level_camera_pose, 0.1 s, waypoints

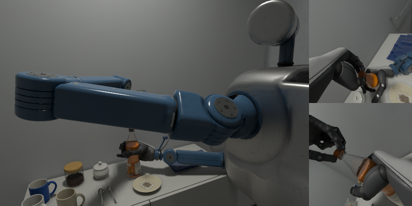R -205 465 997, -82 -16 -55, -56 -4 83, 27, tips 26 14 176, 31 72 168, 8 54 144, -13 46 137, -39 128 154. L -141 346 1032, -1 100 0, -4 0 -100, 20, tips 20 -44 176, 34 -83 177, 10 -87 176, -14 -61 80, -31 -59 72. Camera 636, -1 21 98, 100 5 0
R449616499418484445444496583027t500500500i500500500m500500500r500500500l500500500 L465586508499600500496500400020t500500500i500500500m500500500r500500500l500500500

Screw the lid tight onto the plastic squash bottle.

R449617499418485445445495583012t499506501i499495498m501494491r501494492 L464587508499600501480500402005t504464487i496516494m499519491l501500500
